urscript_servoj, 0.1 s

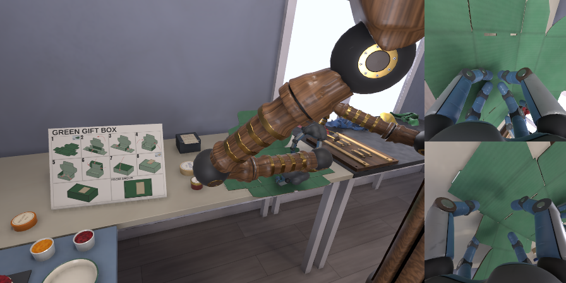R joints 61 39 -84 103 56 -92 -54, 619 -181 49, 1 35 -94, 3 94 35, 100, tips 0 -60 179, 60 0 179, 0 60 179, -60 0 179. L joints 49 46 -132 124 -13 -89 -44, 509 27 29, 71 -4 -70, 53 69 50, 22, tips 0 21 179, 20 0 179, 1 -21 179, -21 0 179. Torso joints 397. Base. Camera -239 662 632, 84 -32 -44, -34 -94 4
servoj([1.0721, 0.6734, -1.4574, 1.7915, 0.9848, -1.6093, -0.9445]) # right
rq_move(125) # right
set_thumb([0.000, -0.060, 0.179]) # right
set_index([0.060, 0.000, 0.179]) # right
set_middle([0.000, 0.060, 0.179]) # right
set_ring([-0.060, 0.000, 0.179]) # right
servoj([0.8560, 0.8110, -2.2994, 2.1702, -0.2280, -1.5618, -0.7659]) # left
rq_move(227) # left
set_thumb([0.000, 0.021, 0.179]) # left
set_index([0.020, 0.000, 0.179]) # left
set_middle([0.001, -0.021, 0.179]) # left
set_ring([-0.021, 0.000, 0.179]) # left
set_torso([0.397])
set_base([0.000, 0.000, 0.0000])

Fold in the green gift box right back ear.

servoj([1.1996, 0.6070, -1.4880, 1.8446, 1.0601, -1.5899, -1.0087]) # right
rq_move(124) # right
servoj([0.8548, 0.8070, -2.3075, 2.1514, -0.2237, -1.5521, -0.7609]) # left
rq_move(194) # left
set_thumb([0.000, 0.022, 0.179]) # left
set_index([0.047, -0.014, 0.187]) # left
set_middle([0.011, -0.045, 0.187]) # left
set_ring([-0.021, 0.000, 0.178]) # left
set_torso([0.395])
set_base([0.000, 0.000, 0.0002])
